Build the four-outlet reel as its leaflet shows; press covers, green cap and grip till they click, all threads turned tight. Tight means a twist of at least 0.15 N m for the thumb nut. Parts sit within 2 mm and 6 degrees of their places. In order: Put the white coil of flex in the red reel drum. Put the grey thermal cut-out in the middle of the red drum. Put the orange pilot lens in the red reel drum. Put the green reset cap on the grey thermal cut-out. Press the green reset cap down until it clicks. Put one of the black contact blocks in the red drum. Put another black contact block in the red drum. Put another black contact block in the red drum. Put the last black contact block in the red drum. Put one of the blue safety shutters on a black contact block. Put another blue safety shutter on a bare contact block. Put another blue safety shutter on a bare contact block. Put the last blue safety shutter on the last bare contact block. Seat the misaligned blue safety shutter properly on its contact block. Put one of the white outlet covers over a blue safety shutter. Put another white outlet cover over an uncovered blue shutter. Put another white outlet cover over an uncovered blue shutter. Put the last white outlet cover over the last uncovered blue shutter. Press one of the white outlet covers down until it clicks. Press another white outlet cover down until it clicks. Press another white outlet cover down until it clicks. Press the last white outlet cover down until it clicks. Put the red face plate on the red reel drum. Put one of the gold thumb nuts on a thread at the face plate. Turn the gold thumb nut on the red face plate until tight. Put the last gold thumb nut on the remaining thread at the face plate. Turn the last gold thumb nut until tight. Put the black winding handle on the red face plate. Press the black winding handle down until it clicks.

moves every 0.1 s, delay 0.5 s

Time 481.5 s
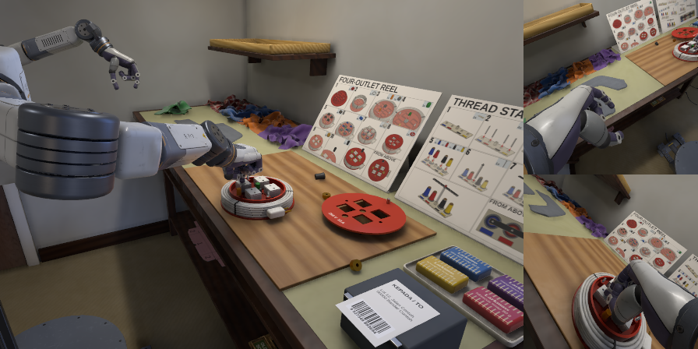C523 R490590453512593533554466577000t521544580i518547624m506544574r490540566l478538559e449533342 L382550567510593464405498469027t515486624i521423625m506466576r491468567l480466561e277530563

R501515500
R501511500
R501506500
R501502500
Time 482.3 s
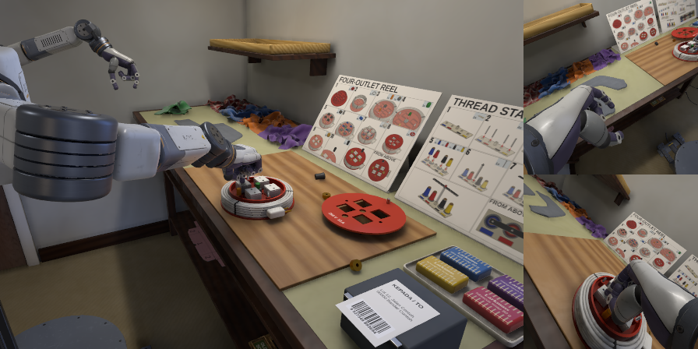C523 R490591453512593534554466577000t521544580i517548625m506544574r490540566l478538559e449533341 L382550567510593464405498469027t515486624i521423625m506466576r491468567l480466561e277530563

R500498500
hold
hold
R503499494
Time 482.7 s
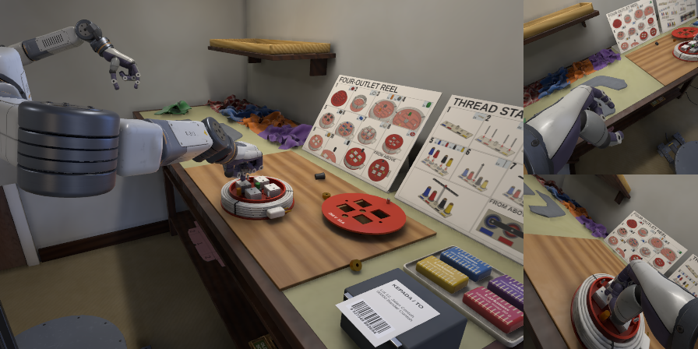C523 R490588453511594532554467577000t521544580i517549625m506544574r490540566l478538559e448531341 L382550567510593464405498469027t515486624i521423625m506466576r491468567l480466561e277530563

R506498487
R511497478500501500500
R514498474
R514500474500501500500
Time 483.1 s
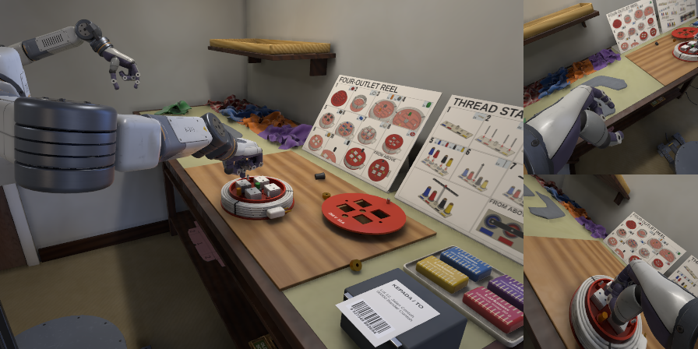C523 R490587453511594532554467577000t521544580i517548624m506544574r490540566l478538559e448530341 L382550567510593464405498469027t515486624i521423625m506466576r491468567l480466561e277530563

R511502479
R506508487
R503512494
R501512498
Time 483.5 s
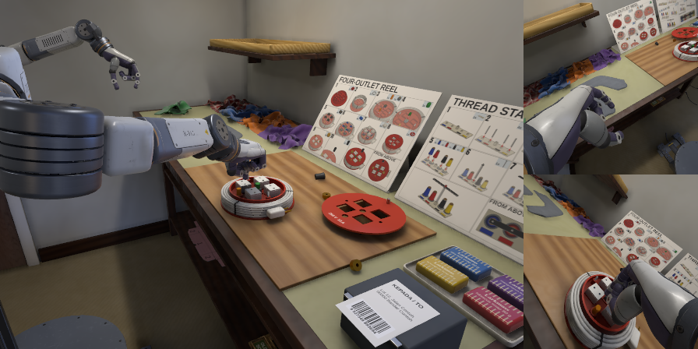C523 R493586446511594532555467577000t521544580i517548624m506544574r490540566l478538559e444531337 L382550567510593464405498469027t515486624i521423625m506466576r491468567l480466561e277530563

R500509500
R500508500
R500509500
R500512500
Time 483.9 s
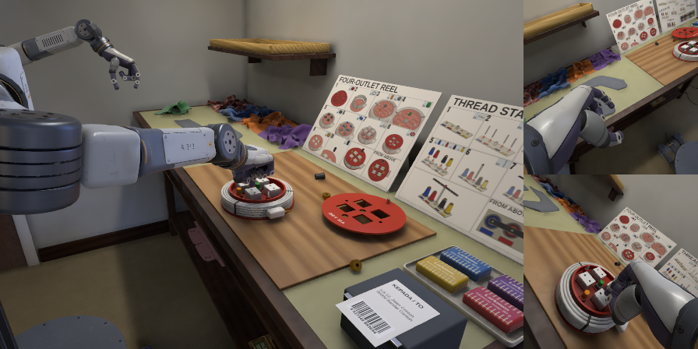C523 R496589440511594532555467576000t521544580i517548624m506544574r490540566l478538559e442532334 L382550567510593464405498469027t515486624i521423625m506466576r491468567l480466561e277530563

R500515500
R500517500
R500518499
hold
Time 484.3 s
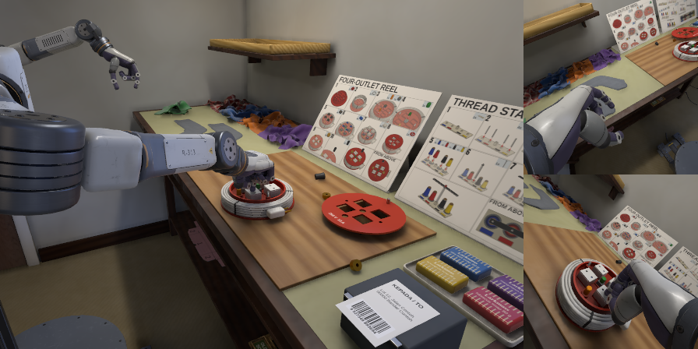C523 R496590440512594533555466576000t521544580i517548625m506544574r490540566l478538559e442533335 L382550567510593464405498469027t515486624i521423625m506466576r491468567l480466561e277530563

R500517499i500501500
R500513500
R500509500
R500504500i500502501
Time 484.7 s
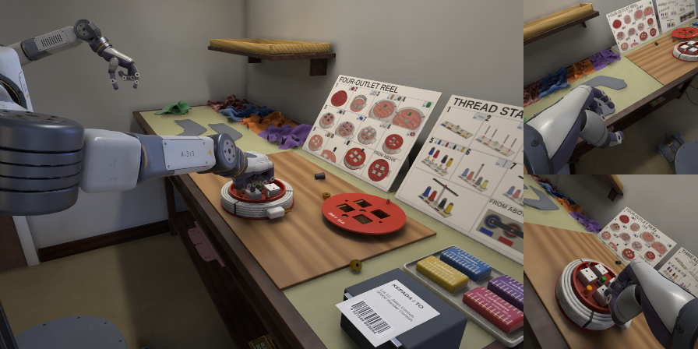C523 R497591440513593534555464576000t521544580i517547624m506544574r490540566l478538559e442533335 L382550567510593464405498469027t515486624i521423625m506466576r491468567l480466561e277530563

R500499500i499503501
R500493500i500502501
R500487500i500499499
R500489500
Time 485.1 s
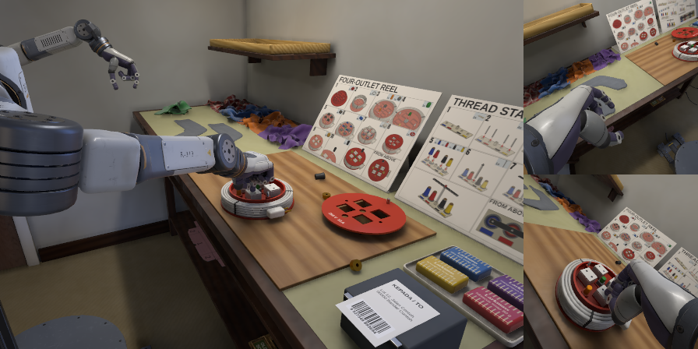C523 R496591440513593534555465576000t521544580i517548624m506544574r490540566l478538559e442533335 L382550567510593464405498469027t515486624i521423625m506466576r491468567l480466561e277530563

R500494500i500499500
Ri500498500
hold
Ri500499500
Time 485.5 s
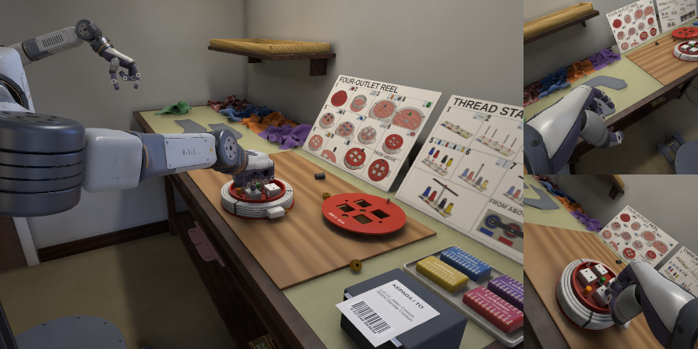C523 R497588440511594532555467576000t521544580i517549625m506544574r490540566l478538559e441533334 L382550568510593464405498469027t515486624i521423625m506466576r491468567l480466561e277530563

R503500502500501500500
R508499504
R515498508
R522498511500501500500
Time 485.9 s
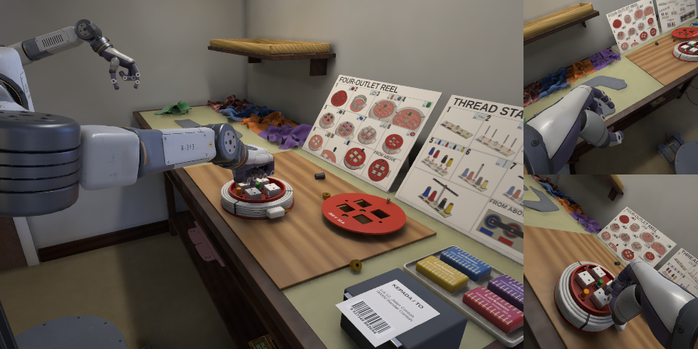C523 R497587440511594532555467577000t521544580i517547624m506544574r490540566l478538559e441533334 L382550567510593464405498469027t515486624i521423625m506466576r491468567l480466561e277530563

R524499513
R521501511
R515505507
R508510503
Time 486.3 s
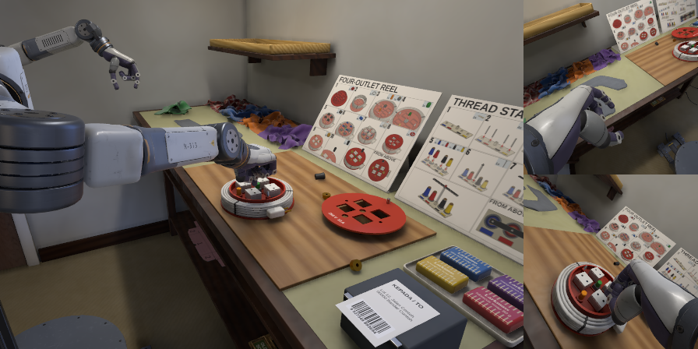C523 R499586441512594532556467576000t521544580i517547624m506544574r490540566l478538559e443532336 L382550567510593464405498469027t515486624i521423625m506466576r491468567l480466561e277530563

R503512501
R500510500
R500508500
R500508500
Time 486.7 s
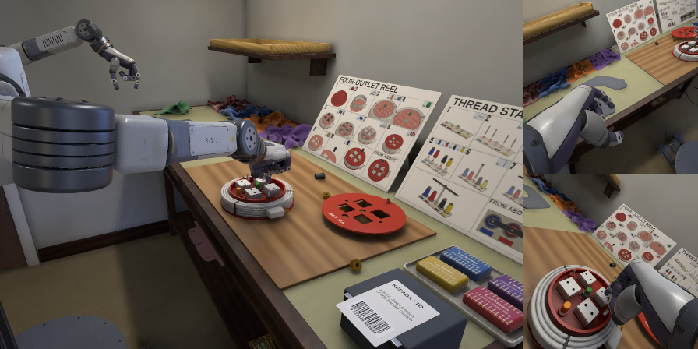C523 R507587446512594532557467576000t521544580i517548624m506544574r490540566l478538559e449530342 L382550568510593464405498469027t515486624i521423625m506466576r491468567l480466561e277530563

R499511500
R500514500i500501500
R500516499
R500517499i500501500
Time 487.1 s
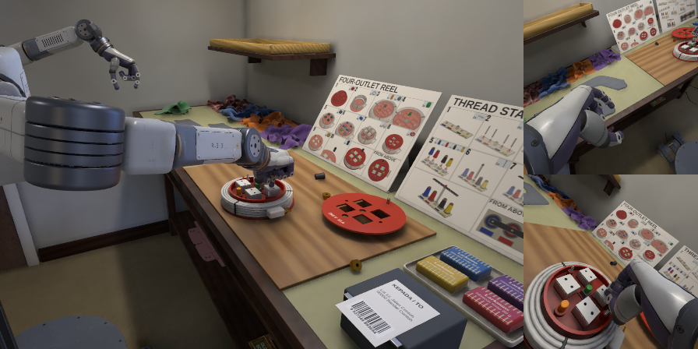C523 R508590446512594532557467575000t521544580i517547624m506544574r490540566l478538559e450531343 L382550567510593464405498469027t515486624i521423625m506466576r491468567l480466561e277530563

R500518499i500500501
hold
R500516499
R500511499i500502500
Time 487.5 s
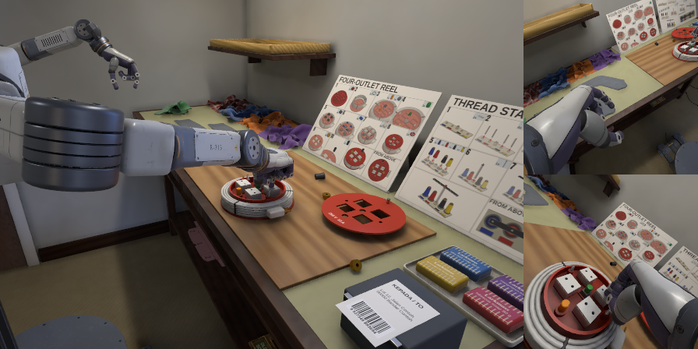C523 R508591446513593534556465575000t521544580i517547624m506544574r490540566l478538559e450531343 L382550567510593464405498469027t515486624i521423625m506466576r491468567l480466561e277530563

R500506499
R500501500i500503501
R500495500
R500489500i499503501
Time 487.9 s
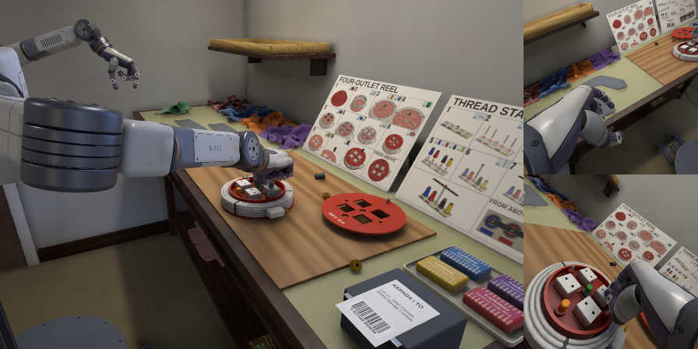C523 R508591446514593534556465575000t521544580i517547624m506544574r490540566l478538559e450531343 L382550567510593464405498469027t515486624i521423625m506466576r491468567l480466561e277530563

R500487500e498494498
Ri500501500e499495499
Ri500499500
R500500500
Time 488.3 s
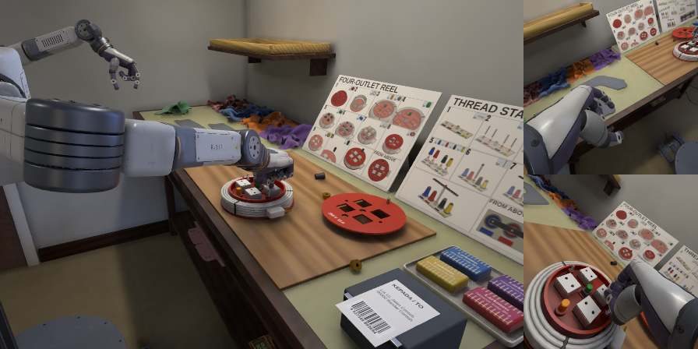C523 R508590446512594532557467575000t521544580i518547624m506544574r490540566l478538559e450531343 L382550568510593464405498469027t515486624i521423625m506466576r491468567l480466561e277530563

hold
R499499500
R497494498500501500500
R494489496501503500500
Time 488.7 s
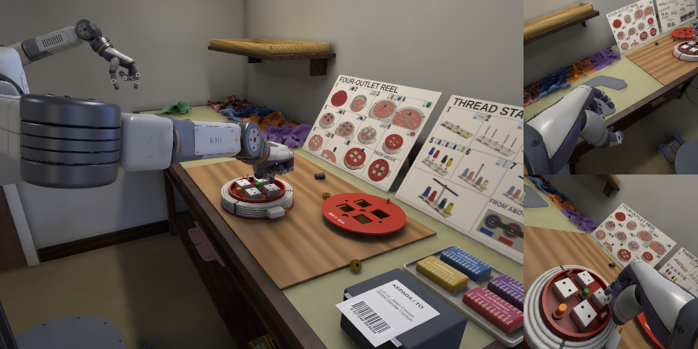C523 R508587446512594532557467576000t521544580i518547624m506544574r490540566l478538559e449530343 L382550567510593464405498469027t515486624i521423625m506466576r491468567l480466561e277530563

R493490495502508502500
R492495495504514504500
R491499495505518506500
R491500494505520506500
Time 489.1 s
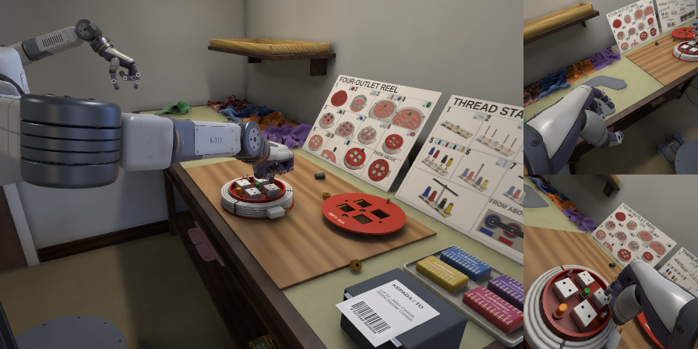C523 R508586446512594532557467575000t521544580i517548624m506544574r490540566l478538559e449530342 L382550567510593464405498469027t515486624i521423625m506466576r491468567l480466561e277530563

R489499494505520506500
R489499493506520505500
R488499493506520505500
R488500493506520505500
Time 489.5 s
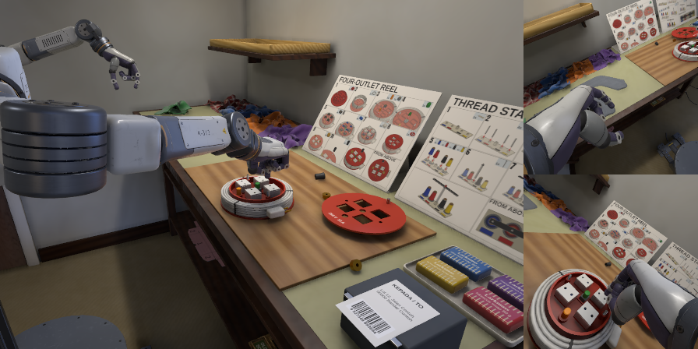C523 R505584444513593534569467564000t521544580i517548624m506544574r490540566l478538559e446531339 L382550567510593464405498469027t515486624i521423625m506466576r491468567l480466561e277530563

R488501493505520506500
R488501493505520506500
R488501493505519506500
R487500493506519505500
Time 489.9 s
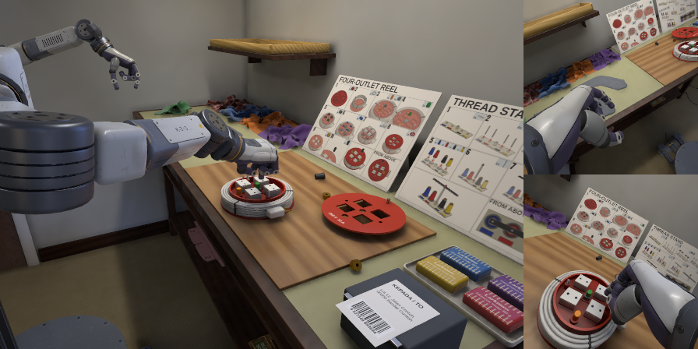C523 R500583441516591537586468540000t521544580i517548624m506544574r490540566l478538559e443534336 L382550567510593464405498469027t515486624i521423625m506466576r491468567l480466561e277530563

R487500493506519505500
R487501493505520506500
R488500493505520506500e508496509 Le500501500
R488501493505520506500e509495510
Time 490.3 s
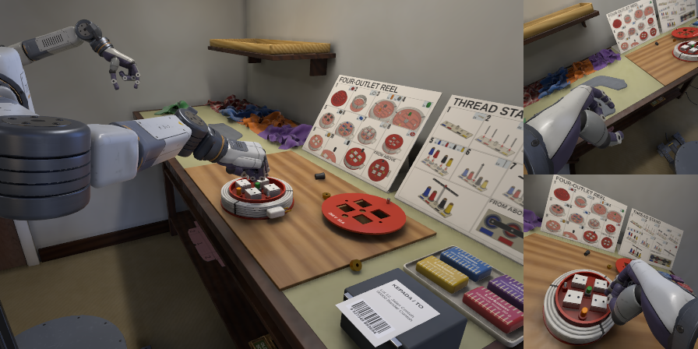C523 R496583438519590539595473514000t521544580i517548624m506544574r490540566l478538559e443534336 L382550567510593464405498469027t515486624i521423625m506466576r491468567l480466561e277530563

R488500493505519505500
R487501493505519506500
R487500493505519506500
R487501493505520506500
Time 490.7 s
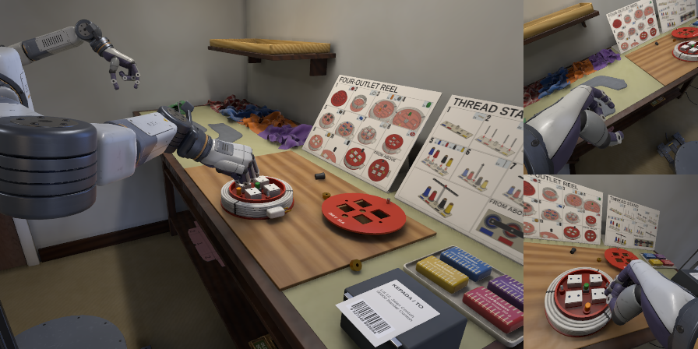C523 R491583436523589540597480486000t521544580i517548624m506544574r490540566l478538559e445534338 L382550567510593464405498469027t515486624i521423625m506466576r491468567l480466561e277530563

R488501494505520505500
R489502494505519505500
R490502495505519506500
R491505495505518506500
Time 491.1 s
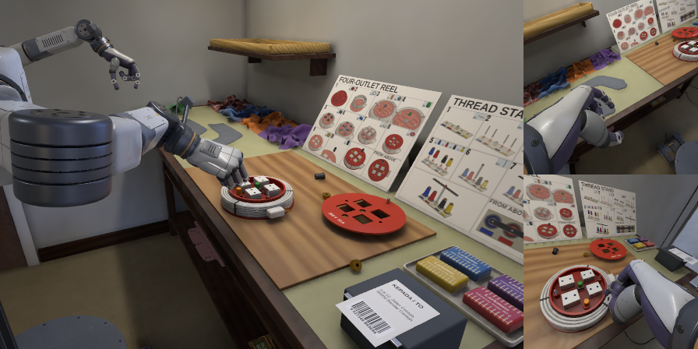C523 R486583433527587540591489461000t521544580i517548624m506544574r490540566l478538559e448533341 L382550567510593464405498469027t515486624i521423625m506466576r491468567l480466561e277530563

R491515495504515504500e508501512
R492525495502510503500
R495531498501505502500
R499531500500502501500
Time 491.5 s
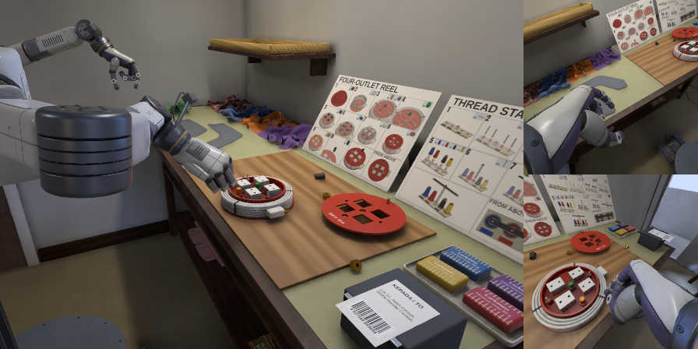C523 R482584430532587539578499438000t521544580i517548624m506544574r490540566l478538559e452533346 L382550567510593464405498469027t515486624i521423625m506466576r491468567l480466561e277530563

R503524504
R507514507
R505506506
hold
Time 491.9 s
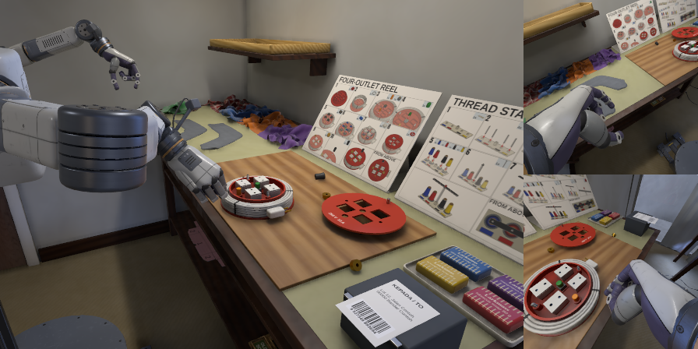C523 R479592429534587537567505426000t521544580i517548624m506544574r490540566l478538559e455535350 L382550568510593464405498469027t515486624i521423625m506466576r491468567l480466561e277531563

R500500500
R500500500
hold
hold
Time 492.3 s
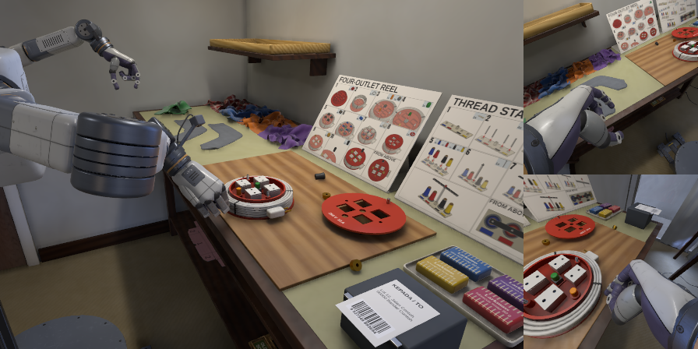C523 R481599431534587537567505426000t521544580i517548624m506544574r490540566l478538559e457538353 L382550568510593464405498469027t515486624i521423625m506466576r491468567l480466561e277531563

R501500501
R502500502
R502500503
R502500503
R502500503
R502500503
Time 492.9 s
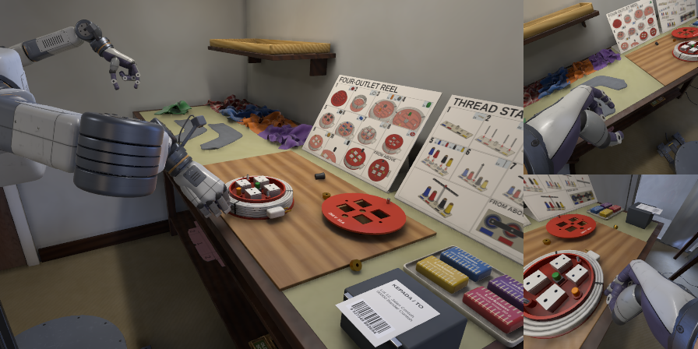C523 R481599431534587537567505426000t521544580i517548624m506544574r490540566l478538559e457538353 L382550567510593464405498469027t515486624i521423625m506466576r491468567l480466561e277531563

hold
hold
R498499497
R495499494
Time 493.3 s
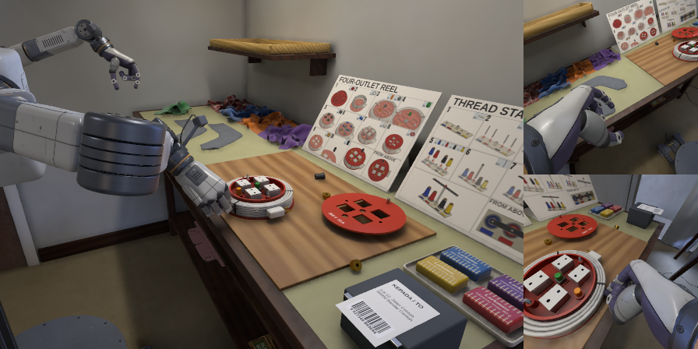C523 R482599432534587537567505426000t521544580i517548624m506544574r490540566l478538559e458538354 L382550567510593464405498469027t515486624i521423625m506466576r491468567l480466561e277531563

R493498492
R493497492
R495491494
R497484497e498491495
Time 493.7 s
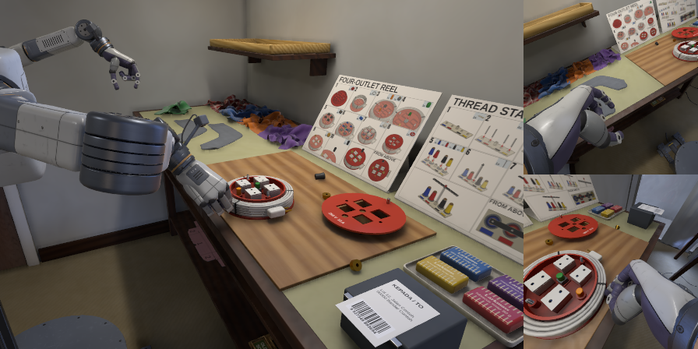C523 R482599432534587537567505426000t521544580i517548624m506544574r490540566l478538559e458538355 L382550567510593464405498469027t515486624i521423625m506466576r491468567l480466561e277531563

R498475499
R499470499
R499472499
R499479499
